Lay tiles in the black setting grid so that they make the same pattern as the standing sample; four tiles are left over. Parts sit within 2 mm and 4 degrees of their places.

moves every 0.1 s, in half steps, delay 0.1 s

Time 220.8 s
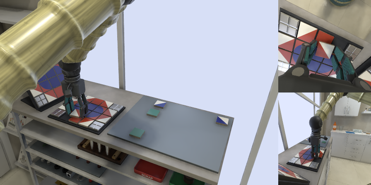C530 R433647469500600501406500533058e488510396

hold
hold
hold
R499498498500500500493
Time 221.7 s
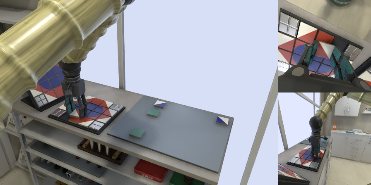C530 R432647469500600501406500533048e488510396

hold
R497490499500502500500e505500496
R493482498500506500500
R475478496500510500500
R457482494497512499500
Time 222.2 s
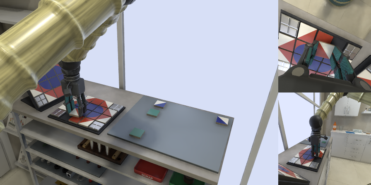C530 R432645469500600501407500536048e487508396

R451492495497512499500e468488518
R458502496500510500500e475496518
R478508498500508500500
R491510499
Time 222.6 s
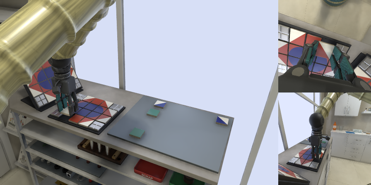C530 R422644468501600500410501544048e481506400

hold
R499502498
hold
hold
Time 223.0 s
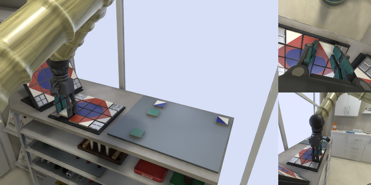C530 R422645468501600500410501544048e481506400

R498506501
R496514500500502500500
R496516500
R498512501
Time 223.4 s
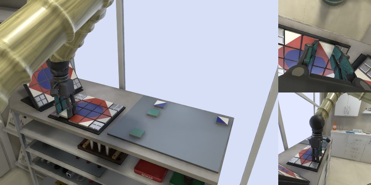C530 R421647468501600500411501545048e480507402

R500508500
R500504500
hold
hold
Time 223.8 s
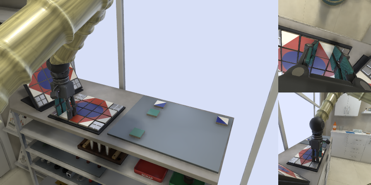C530 R421649468501600500411501545048e479508402

hold
R497502499500500500510
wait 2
R500500500
R500496500
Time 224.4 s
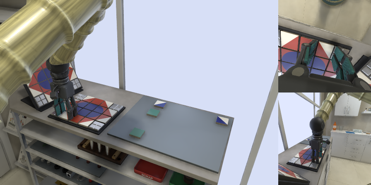C530 R421649468501600500411501545058e479508402

R500490500
R497488499500498500462
hold
hold
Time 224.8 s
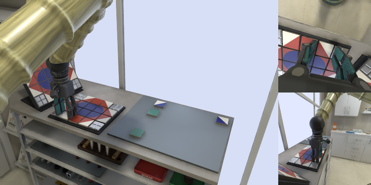C530 R421647468501600500410501544044e479507401

hold
hold
hold
R500502500
R500510500e501510504
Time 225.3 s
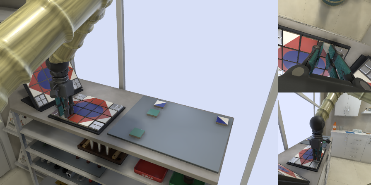C530 R421647468501600500410501544020e479507402

R500512500e501512504
R500508500e499506503
Re499504503
hold
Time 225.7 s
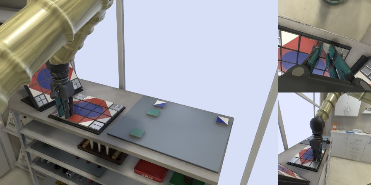C530 R421649468501600500410501544020e480508402

hold
R500496500
R499482498500500500514
R495456493e508474480
R492434484500500500528e510462471
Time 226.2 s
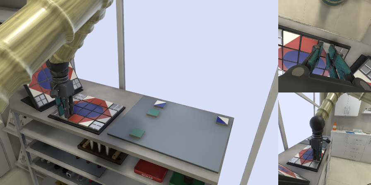C530 R421644467500600500410500544032e480505400

R486426462e509452460
R477430444500500500516e507448455
R475444437e506452457
R475460439497500499528e501460468
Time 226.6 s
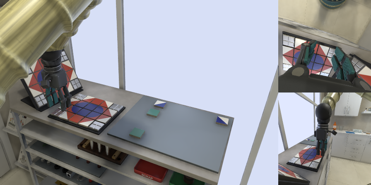C530 R417629457500600501410500544062e482494390

R479474450e500472477
R484480461498500501539e499478481
R490488472e501486487
R494492483e502492493
